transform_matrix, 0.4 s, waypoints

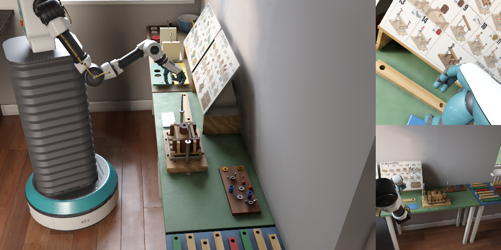R 532 -350 173, 0 -1 -100, 94 -35 0, 48, tips 15 15 124, 24 78 125, 7 79 125, -10 40 66, -21 39 60. Base. Camera -247 -2023 1195, 38 73 -57, 90 -44 3
matrix: 0.350 0.937 -0.002 0.532 0.937 -0.350 -0.006 -0.350 -0.006 0.000 -1.000 0.173; gripper: 0.048; thumb: 0.015 0.015 0.124; index: 0.024 0.078 0.125; middle: 0.007 0.079 0.125; ring: -0.010 0.040 0.066; little: -0.021 0.039 0.060
base: 0.000 0.000 0.000

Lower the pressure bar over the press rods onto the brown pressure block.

matrix: 0.350 0.937 -0.002 0.571 0.937 -0.350 -0.005 -0.336 -0.005 0.000 -1.000 0.085; middle: 0.007 0.078 0.125; little: -0.021 0.038 0.059
